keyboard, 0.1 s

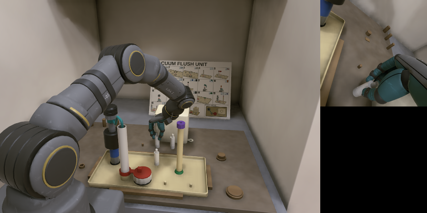R -13 475 791, 0 100 0, -80 0 61, 11, tips 13 28 105, 18 51 106, 3 52 105. Base. Camera 541, 0 40 92, 100 0 0

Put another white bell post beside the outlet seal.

> d1 r14 s2 x11
